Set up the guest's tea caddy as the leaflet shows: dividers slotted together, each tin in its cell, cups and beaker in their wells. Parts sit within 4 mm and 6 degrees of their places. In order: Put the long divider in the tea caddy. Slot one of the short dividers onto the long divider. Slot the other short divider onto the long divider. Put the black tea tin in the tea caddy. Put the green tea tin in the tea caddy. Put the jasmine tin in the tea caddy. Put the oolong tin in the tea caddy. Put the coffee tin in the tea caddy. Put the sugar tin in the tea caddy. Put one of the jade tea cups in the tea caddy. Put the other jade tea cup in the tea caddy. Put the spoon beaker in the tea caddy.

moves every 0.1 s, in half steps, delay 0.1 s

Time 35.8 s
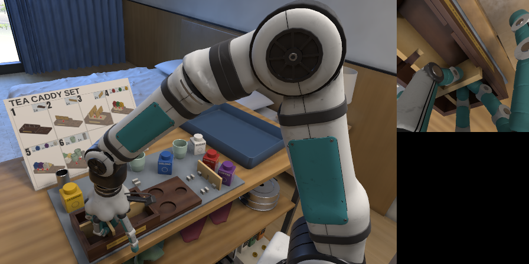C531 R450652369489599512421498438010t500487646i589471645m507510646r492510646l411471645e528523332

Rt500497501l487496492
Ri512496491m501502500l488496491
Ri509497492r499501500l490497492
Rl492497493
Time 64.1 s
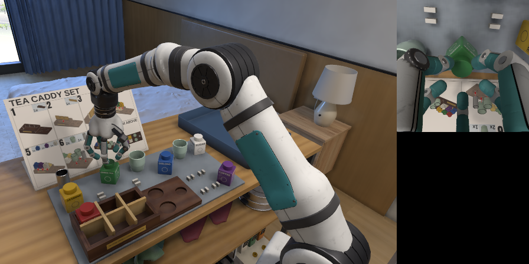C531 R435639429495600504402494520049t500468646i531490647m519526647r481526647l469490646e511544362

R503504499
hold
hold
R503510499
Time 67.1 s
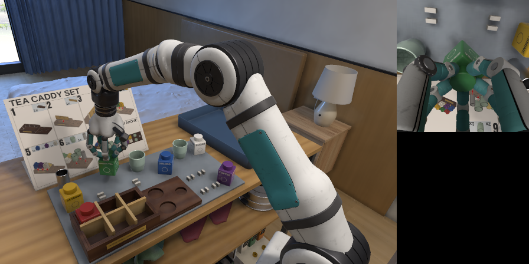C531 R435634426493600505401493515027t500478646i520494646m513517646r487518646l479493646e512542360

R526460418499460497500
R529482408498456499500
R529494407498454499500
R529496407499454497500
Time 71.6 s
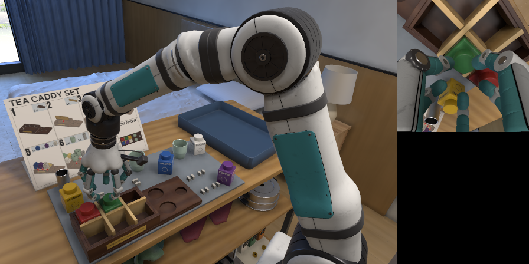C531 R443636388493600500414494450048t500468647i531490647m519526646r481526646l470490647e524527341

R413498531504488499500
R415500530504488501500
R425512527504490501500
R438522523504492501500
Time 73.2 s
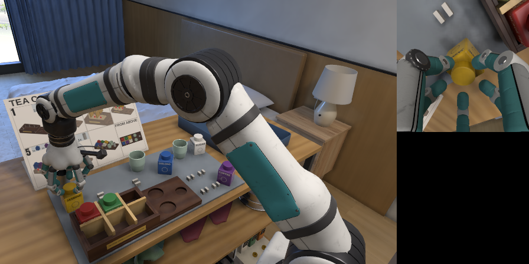C531 R415645398493600504421497439048t500468647i531490647m519526646r481526646l470490647e502544350

hold
R504502499
Rt500502500i497501500m499499500r501499500l502501500
Rt500505500i494502500m497497500r503496500l505502500
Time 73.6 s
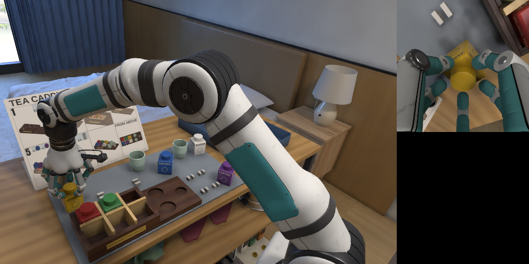C531 R415647398493600504421497439048t500468647i531490647m519526646r481526646l470490647e502545350

Rt500508500i491503500m495494500r505493500l509503500
Rt500510500i490503499m494492500r506491500l511504499
Rt500510500i500500499m493491500r507491500l506502499
Rt500505500m497496500r500500499l500500499
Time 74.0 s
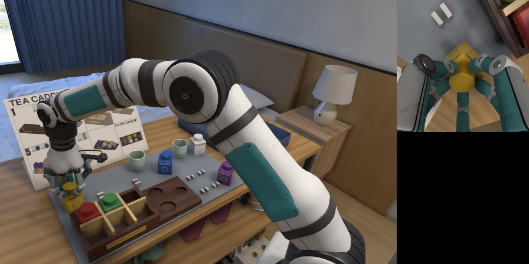C531 R415647398493600504421497439033t500477647i525492648m514520647r485521647l476493648e502545350

Rt500506497i489504495m496494497r505492496l510503496
Rt500518489i473509486m486481485r515478484l526508485
Rt500528481i462512474m478470472r523468472l538512472
R502498501t500531478i463512471m476467467r525465467l541513467
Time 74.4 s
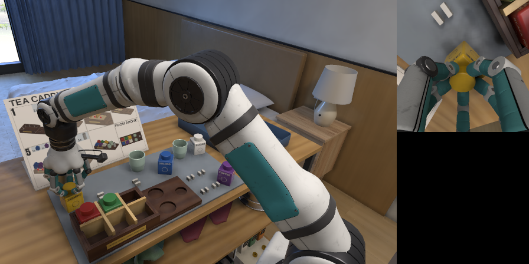C531 R415647398493600504421497439029t500479647i520494645m513518646r486519647l478493647e502545350

Rm476467467
Rr524465467
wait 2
R502484501
R504466501
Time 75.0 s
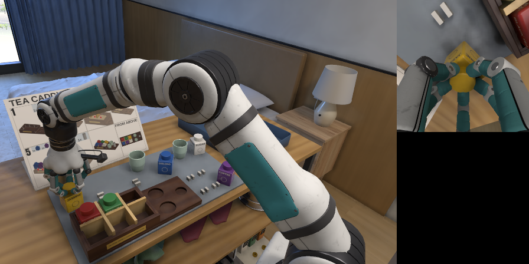C531 R415647398493600504421497439028t500479646i519494645m513518646r487519646l478493646e502545350

R504438499
R506416500
R521406500498502499500
R540410500498504499500
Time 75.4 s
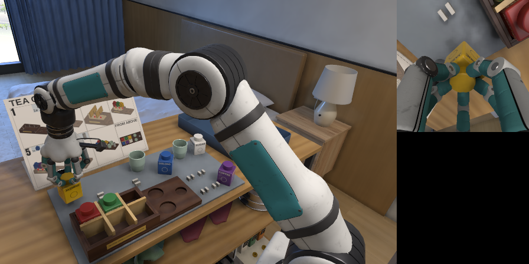C531 R415633398493600504421497439028t500479646i519494645m513518646r487519646l478493646e507540348

R566430498500506500500
R587454498500506500500
R599476498498508499500
R604492497499508497500m475468467r523464467l540513468
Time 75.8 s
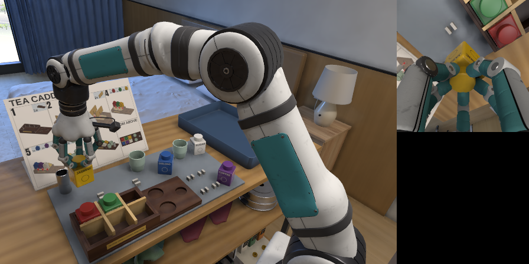C531 R428620397493600504419497442028t500479646i519494645m513518646r487519646l478493646e517531344

R604498495499508497500
R602502496499508497500
R587522498499506497500
R566544498499506497500
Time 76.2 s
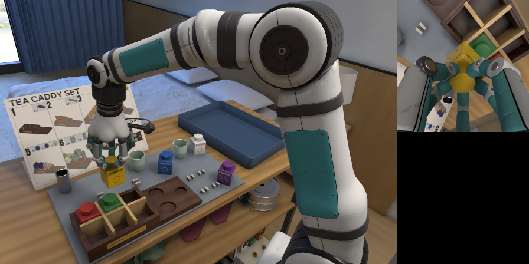C531 R450620397494600504415497447028t500479646i519494645m512518646r486519646l478493646e532523338

R538546499
R515534500
R504516501
hold
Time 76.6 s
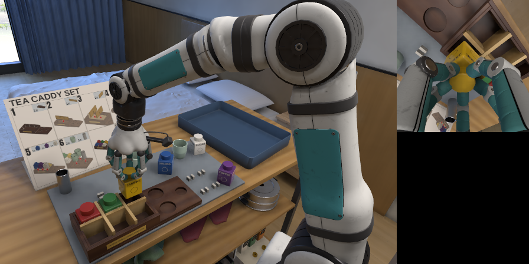C531 R459629396495600503414497450028t500479646i519494645m512518646r486519646l478493646e535522338

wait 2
R503498499
R503500499
R504504499501498503500i464510472l540514468
R504510499
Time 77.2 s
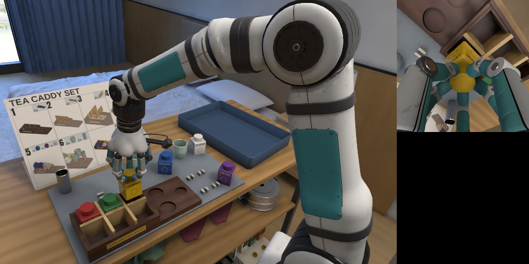C531 R459630396495600503414498450028t500479646i519494645m512518646r486519646l478493646e535522338

R503516499499498502500
R503524499
R502534501
R502540501
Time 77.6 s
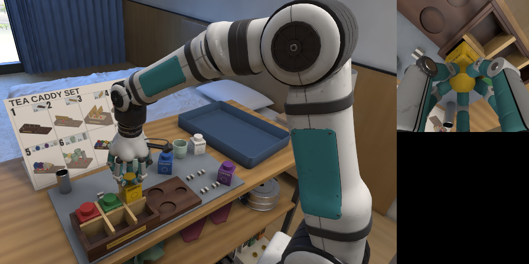C531 R459634396494600503414497448028t500479646i519494645m512518646r486519646l478493646e534523339

R504544499
R504536499
R502522501
R502510501
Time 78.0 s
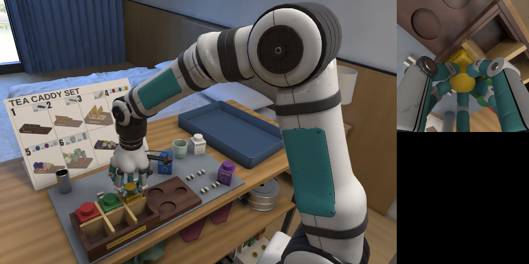C531 R459643396494600503414497448028t500479646i519494645m512518646r486519646l478493646e530525342

hold
hold
R503498499
hold
hold
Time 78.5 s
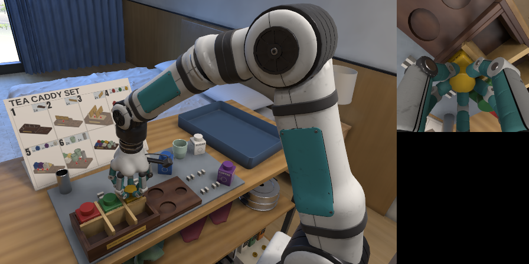C531 R459644396494600503414497448028t500479646i519494645m512518646r486519646l478493646e530525342

Rt499523485i471508481m479474477r519471477l532512478
Rt500508496i489503495m492490494r507489494l512505494
Rt500499500i500500501m500500501r500500501l500500501
Ri501500500m500501500r500501500l499500500
Rm500500499r500500499
Rt500500499i500500499m500500499r500500499l500500499
Rt500498499i502499499m501501499r499501499l498499499
Rt500492500i507497500m504505499r496504499l494498499
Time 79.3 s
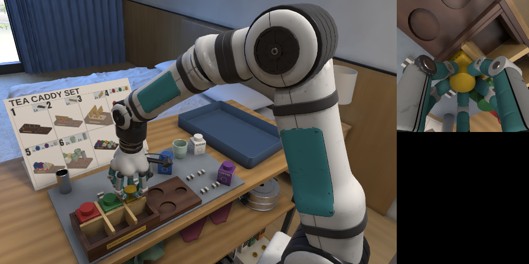C531 R459644396494600503414497448033t500477646i522494645m514520647r485522647l476493647e530525342

Rt500490500i511496500m506507499r495506499l492497499
Rt500493500i508497501m504505500r496505500l495498500
Ri504499502r499502501
hold
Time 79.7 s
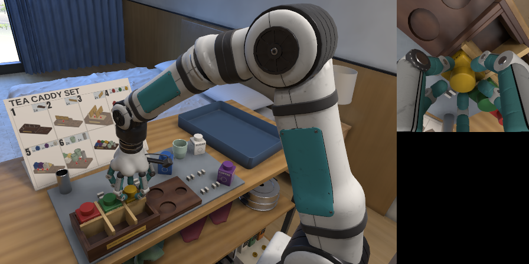C531 R459644396494600503414497448048t500468646i530491645m518526646r481526646l469490646e530525342

Rt500500501m500500501
hold
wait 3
R504484501
R505468506500502500500
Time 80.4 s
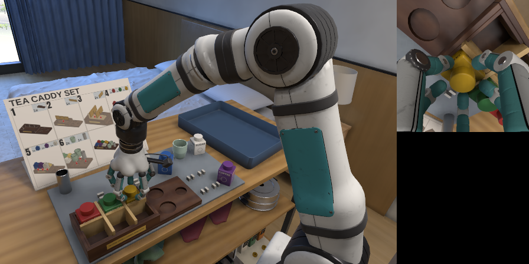C531 R459643396494600503414497448049t500468647i531490647m519526647r481526647l469490646e530525342

R514456529500508500500
R524454556500516500500
R534470578500524500500
R540488592500528500500
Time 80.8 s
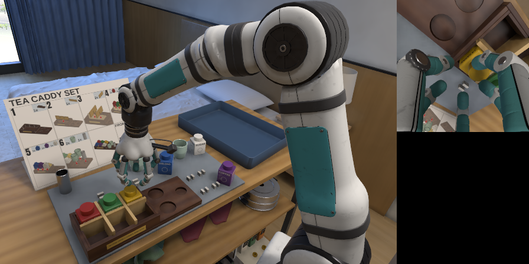C531 R463635404494600504410497456048t500468647i531491647m519526647r481526647l469490646e533524342

R542498599500528500500
R544500600500528500500
R545500598500530500500
R543500597500530500500
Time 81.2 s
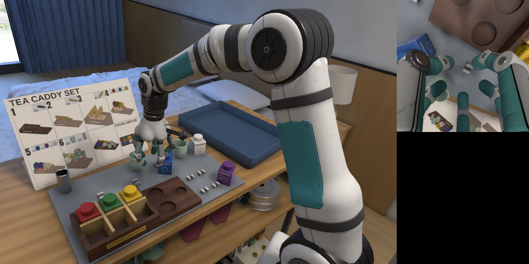C531 R473635429495600504402496479048t500468647i531490647m519526647r481526647l469490646e532528354

R540508592501528498500
R536518580503524499500
R522526549502514501500
R509526518
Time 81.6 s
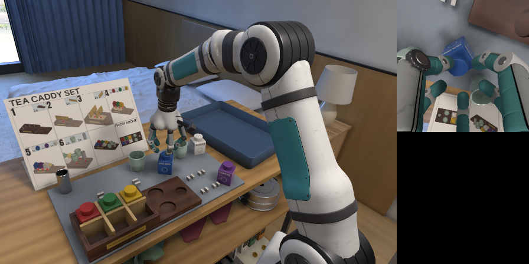C531 R480638445497600505400497496048t500468647i531491647m519526647r481526647l469490646e531533362

R502516501
hold
R501498498
hold
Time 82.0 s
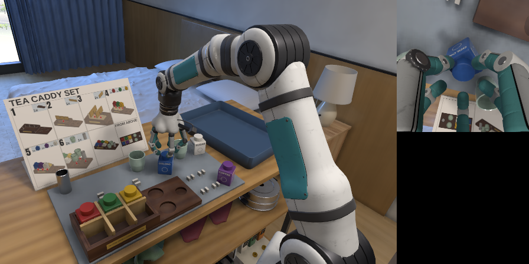C531 R480641446496600505400497496048t500468647i531491647m519526647r481526647l469490646e531535365

hold
R503498499500502500500
R501506498
R501516498
R501524498
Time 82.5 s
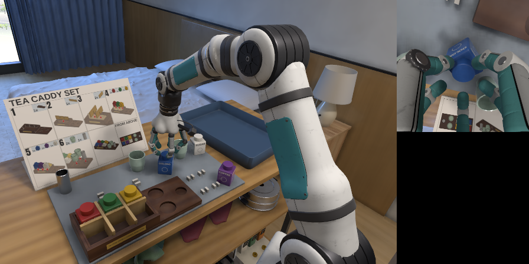C531 R480642446497600505400497497048t500468647i531491647m519526647r481526647l469490646e531535365

R501524498
R503516499
R503506499
hold
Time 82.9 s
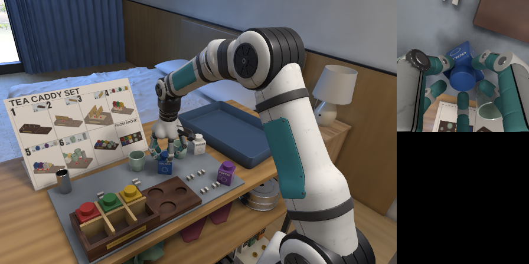C531 R480647446497600505400497497048t500468647i531491647m519526647r481526647l469490646e530536366

hold
Rt500504500i496501500m498497500r502496500l503501501
Rt500508500i492502500m496494500r504494500l506502501
Rt500511500i489503500m494491500r506491500l509503500
Rt500511500i499500500m493490500r507491500l511503500
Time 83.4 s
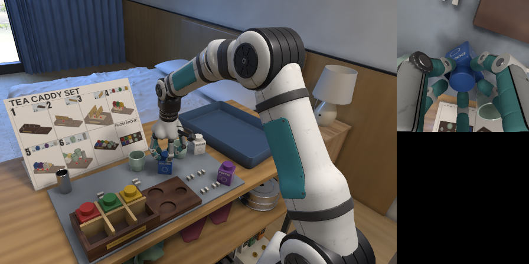C531 R480647446497600505400497497039t500473647i527491647m516523647r483523647l472491647e530536366

Rt500506499i502499499m496495499r504495499l502500499
Rt500503498i499500498m498497499r502497498l503501498
Rt500514492i479507490m490486490r511484489l519506489
Rt500525485i466511480m482475479r519472478l532510479
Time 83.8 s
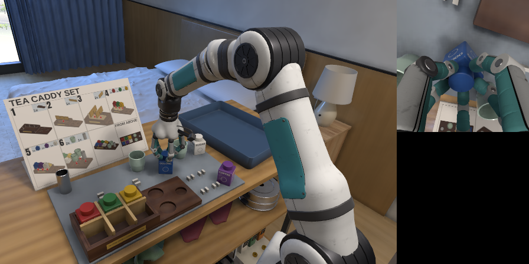C531 R480647446497600505400497497031t500476648i526492647m513518647r486520648l475492647e530536366

Rt500533478i460513469m475467467r524464467l541513468
Rt500531480i466511475m476470471r522466470l539512471
Rt500525485i473508483m480476479r518471478l532510479
Rt500524486m481476480l531510480
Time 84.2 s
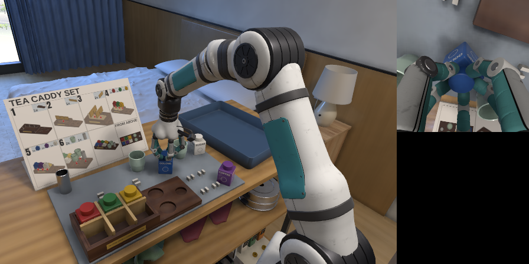C531 R480647446497600505400497497028t500478647i519494645m513516646r487519647l477493646e530536366

hold
Rm480476480
hold
hold
hold
R501498498r517471478
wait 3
R501484498i473507482m479477479r517470478
R501466498
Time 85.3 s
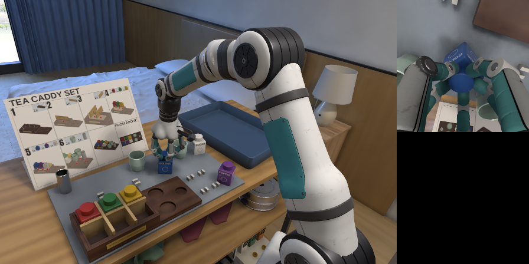C531 R480647446497600505400497497028t500478647i519494645m513516646r487519647l477493646e530536366

R501440498
R501418496t500526484i471508480m479475477r518469476l533512477
R495406482500506500500t500529481i468509476m477472473r520466472l537513473
R486410464500512500500t500531478i465510472m475470469r522464467l540514469
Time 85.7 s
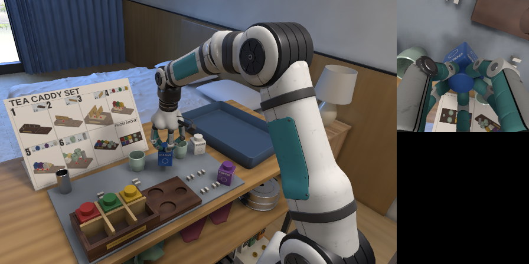C531 R479635445496600505400497497028t500478647i519494645m512516646r487519647l477493647e532533362

R474430442500518500500t500532477i463510470m474469467r523462465l541514467
R466454422498526499500i464510471
R463478411498530499500t500532478
R462492408500530500500
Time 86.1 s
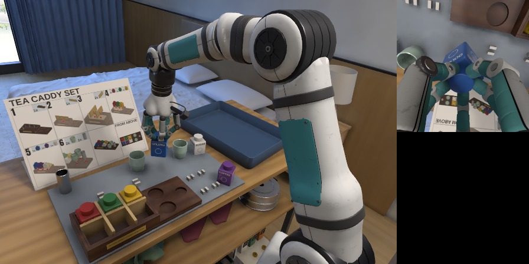C531 R474620433497600506401497511027t500479646i518495644m512516646r487519647l477493646e534527352

R460496408500532500500
R460496408498532499500
R460498408497532501500
R460500408497532501500
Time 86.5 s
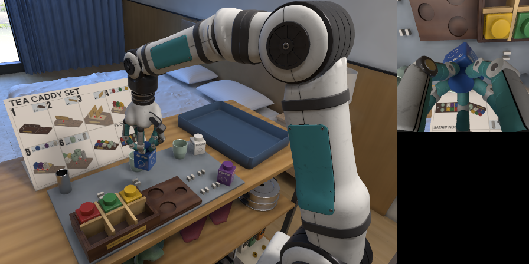C531 R465619413499600506406497534027t500479646i518495644m512516646r487519647l477493646e535523342

R462498406497530501500
R462498408498530499500i464509471m475469468r523462466l541515466
R460498408498532499500
R460498408497532501500
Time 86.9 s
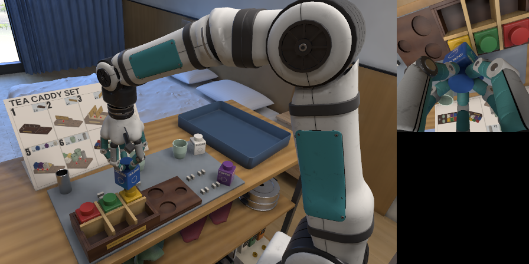C531 R456619393501600506417497556027t500479646i518495644m512516646r487519647l477493646e535522336

R462498408499532502500
R463502411499530502500
R469524425497526501500
R476544444497520501500
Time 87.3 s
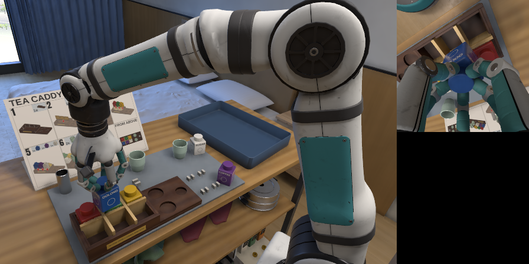C531 R447620372502600506433497574027t500479646i518495644m512516646r487519647l477493646e533521331

R489544469497512501500
R499532489i464508472m474470469
R504516499
hold
